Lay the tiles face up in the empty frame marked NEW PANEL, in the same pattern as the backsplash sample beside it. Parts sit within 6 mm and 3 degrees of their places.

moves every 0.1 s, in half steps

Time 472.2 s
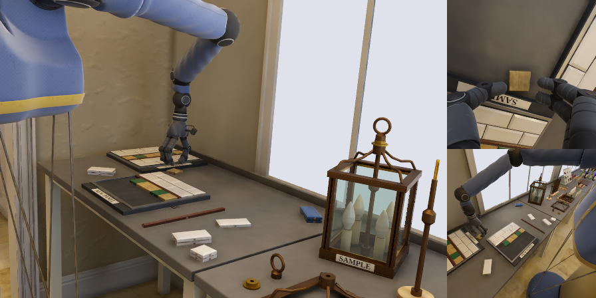C513 R459624737495600492445491417054t500461664i515538665m485538665e498486655

R496508499512500492500t500499500
R496516499514502491500
R496522499511502494500
R496526499
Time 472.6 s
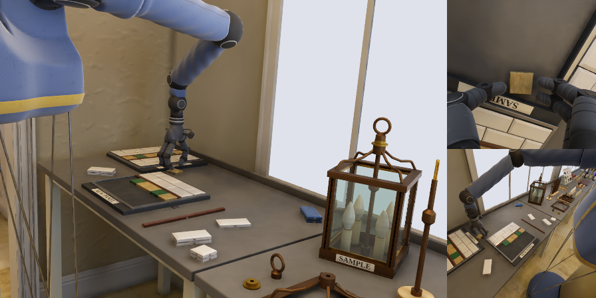C513 R459629737500600500445500417055t500461664i515538665m485538665e501487653

R497522501
R497516501501500498500
R496510499
R496506499
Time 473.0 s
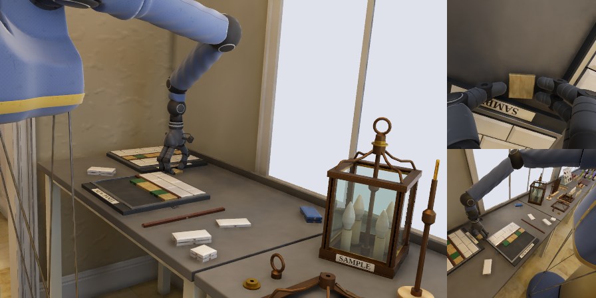C513 R459633737501600500444500417055t500461664i515538665m485538665e499490653

hold
hold
hold
R498502499t500505495i500495495m500495495
R498506499
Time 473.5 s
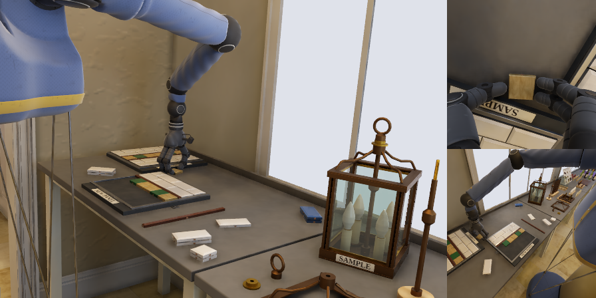C513 R459634737501600500444500417049t500463661i515535663m485535663e499491653

Ri500496496m500496496
R498500499i500497499m500497499
Ri500494499m500494499
Rt500500501
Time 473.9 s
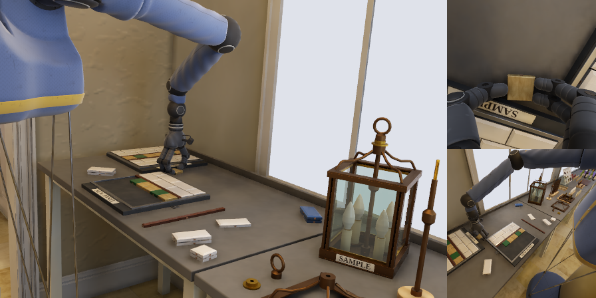C513 R459634737501600500444500417044t500464659i515531660m485531660e499491653

Rt500500502i500499499m500499499
Rt500502501i500500499m500500499
R498498499t500503499i500498499m500498499
Rt500504498
R496496499t500503497
Rt500503498i500498500m500498500
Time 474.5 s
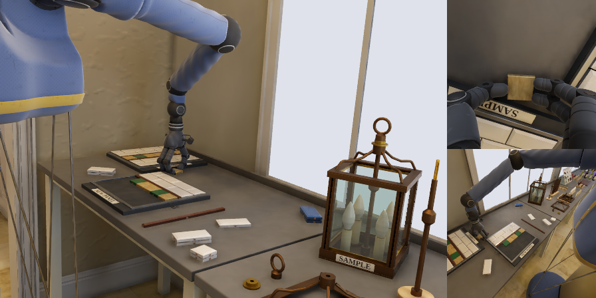C513 R459634737501600500444501417042t500465659i515530660m485530660e499491653

R498496499
R498496499
R498494499t500504498i500497499
Rm500497499
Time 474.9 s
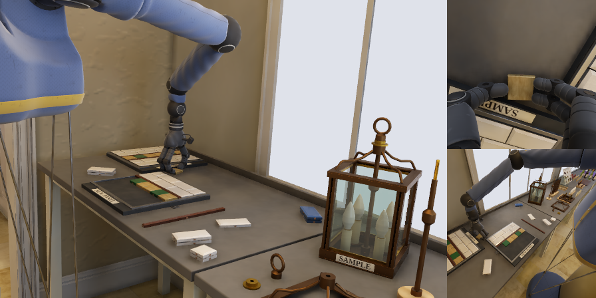C513 R459633737501600500444500417042t500465658i515530660m485530660e499491653

R498490499t500505498
R496484499i500496499m500496499e499490502
R493472495502502501500e507482498
R489462489503506499500t500506498i500495499m500495499
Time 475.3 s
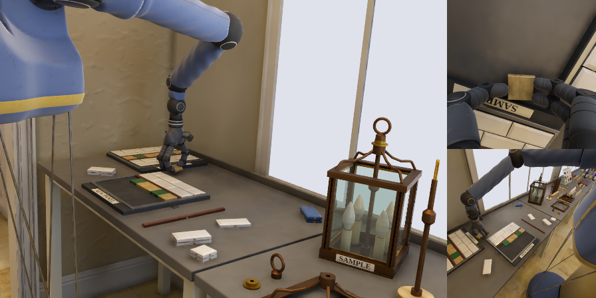C513 R458630736500600501443501418042t500465658i515530660m485530660e500488653

R481454477503510497500
R469456464503512497500
R458464449503512497500t500507497i500494498m500494498
R447472438503512497500
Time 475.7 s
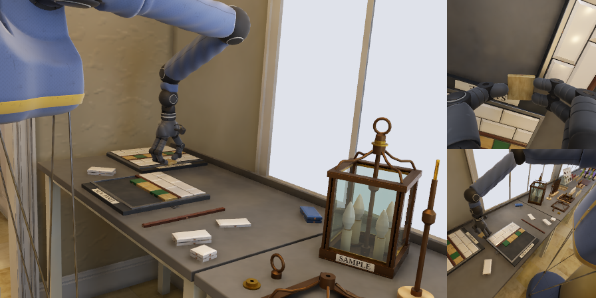C513 R451621728503600504436505423042t500465658i515530661m485530661e506484649

R438482428504512495500
R434490422504512495500e504504495
R431496419501512496500
R433498420501512496500
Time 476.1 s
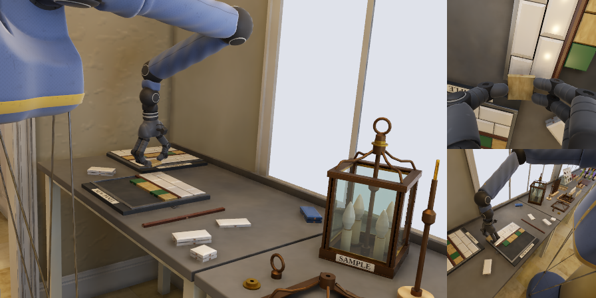C513 R437620711507600507430510429042t500465658i515530661m485530661e508484647

R434504422503512497500
R435508425503514497500
R444514435502514494500e479524515
R453518449502512494500e473522520
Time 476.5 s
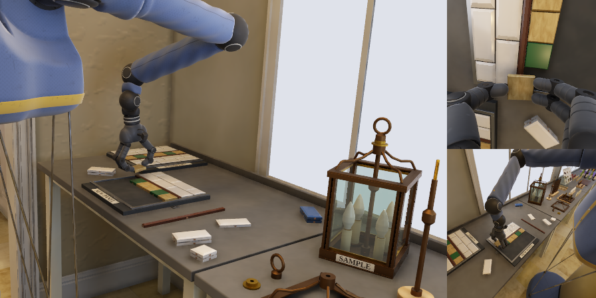C513 R425622696511599510423514437042t500465658i515530661m485530661e505489649

R468518466501508496500
R480516479501504498500
R492508488
hold
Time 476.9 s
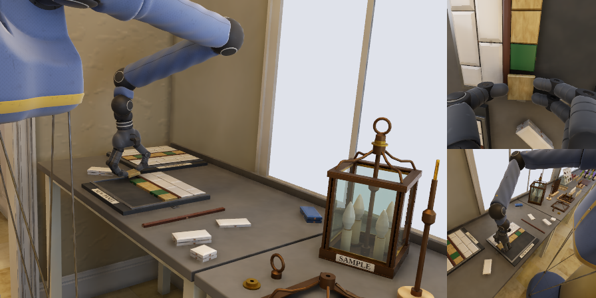C513 R421625692512599510422516440042t500465658i515530661m485530661e502493650

R498498499
hold
hold
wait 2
R498498499503502503500
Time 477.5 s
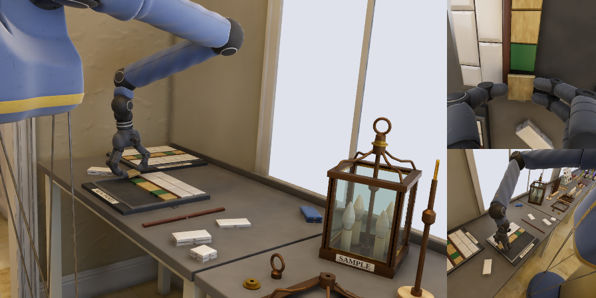C513 R421625692512599510422516440042t500465658i515530661m485530661e502493650

R496498499506502507500
R497500497508500507500
R497502497510500508500
R497504497509500510500
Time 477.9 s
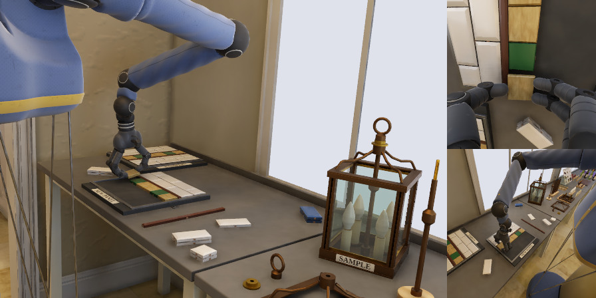C513 R421626692507599515420515441042t500465658i515530661m485530661e507495645

R497506497507500509500
R498506499
R498506499504500501500
R498504499502500501500
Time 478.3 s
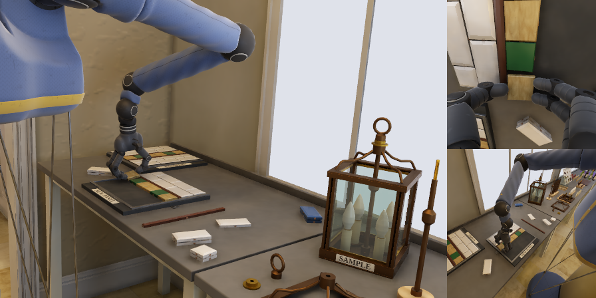C513 R421627692503598519420514442042t500465658i515530661m485530661e510497641

R498502499
R499500497
R500500494498500499500
R499502497488500491500
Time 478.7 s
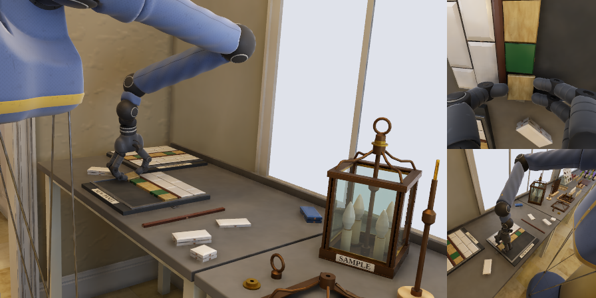C513 R421628691503598519420513442042t500465658i515530661m485530661e511498640

R497502503479500483500
R493500506482500485500
hold
hold
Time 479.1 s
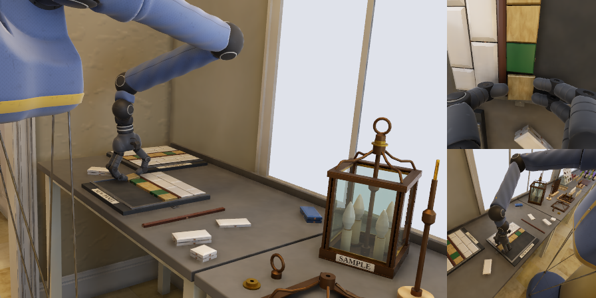C513 R421629692511599508421514440042t500465658i515530661m485530661e502496649

hold
hold
hold
hold
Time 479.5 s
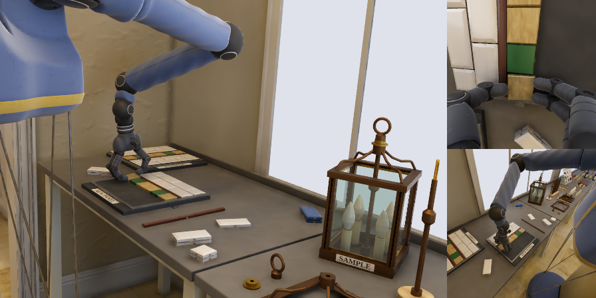C513 R421629692511599508421514440042t500465658i515530661m485530661e502496650

hold
Rt500505498i500496498m500496498
Rt500502499i500498499m500498499
Rt500499501i500501500m500501500
R501498503t500499502i500502500m500502500
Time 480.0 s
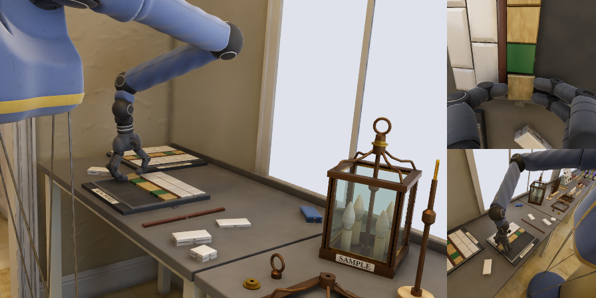C513 R421629692511599508421514440042t500465659i515530660m485530660e502496650

R505498504
R505496504t500500499i500504500m500504500
R503496503t500501498
hold
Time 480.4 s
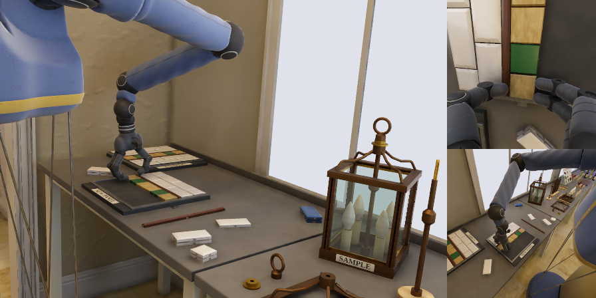C513 R423629693511599508421514440046t500465659i515533661m485533661e502496649

R498496499t500501499
R496490499
R494482498500502500500t500499500
R498478495500508500500e507486498
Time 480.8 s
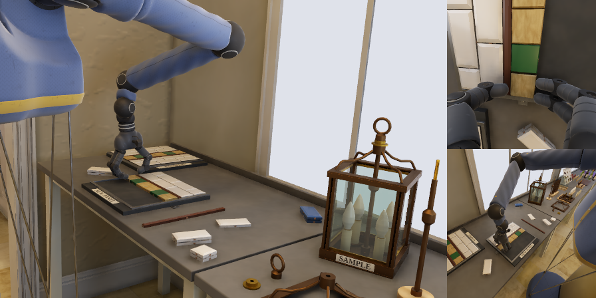C513 R423627693511599508421514441046t500466658i515534661m485534661e503495649

R504476489500514500500e511488494
R513476477499524502500e522490483
R522476466499534504500e524472483
R534480451499538504500e535456477
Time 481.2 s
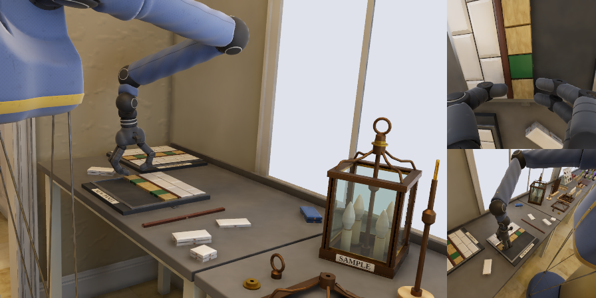C513 R426622688511599506411512456047t500465658i515534661m485534661e506490647

R543484435497538501500e548472461
R550488423497538501500e558494441
R554492418499538504500e567502423
R556496417499538504500e567502417
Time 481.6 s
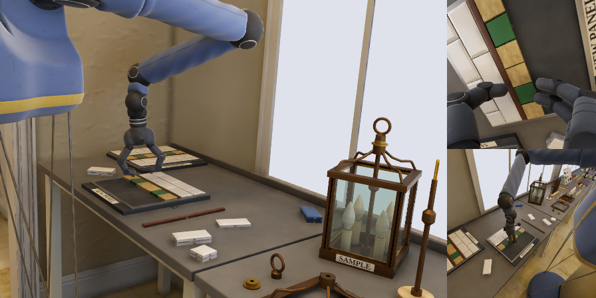C513 R436620672510600502402510483047t500465658i515534661m485534661e518487635

R556498417499538504500e564500413
R554498418499538504500
R554498418499538502500
R553498420499536502500
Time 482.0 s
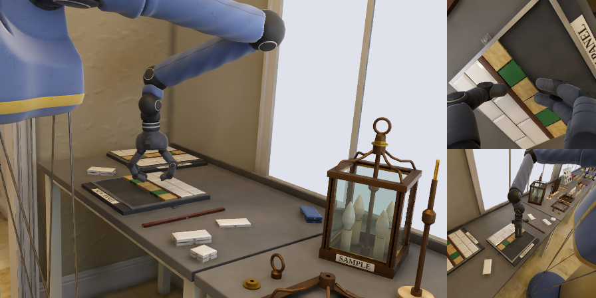C513 R449620654507600500401507512047t500465658i515534661m485534661e531487615

R550498423499534502500
R550498423501536503500e549512380
R554498418501538503500
R554498416501538503500
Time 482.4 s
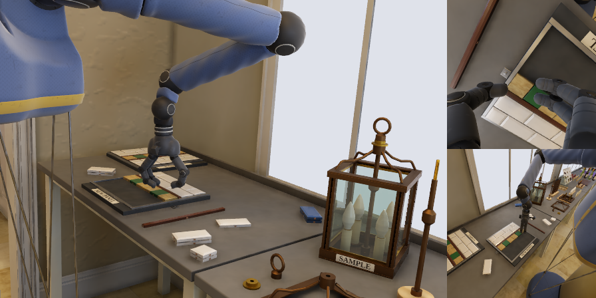C513 R461620636505600499408505538047t500465658i515534661m485534661e542489590

R556498417501538503500
R553502420501538503500e531490360
R550508421501538503500e521490364
R544514431501536503500e513496374
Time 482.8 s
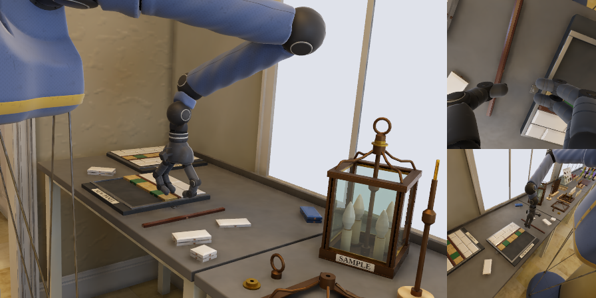C513 R473621619502600499423502563047t500465658i515534661m485534661e549487561

R538520442501536503500e506498391
R526522461502530501500
R514520475502520501500
R504512489
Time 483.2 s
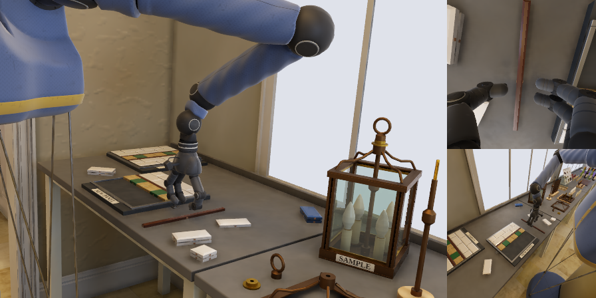C513 R480626609500600500438500579047t500465658i515534661m485534661e549488545

R500504496500502500500
hold
hold
hold
hold
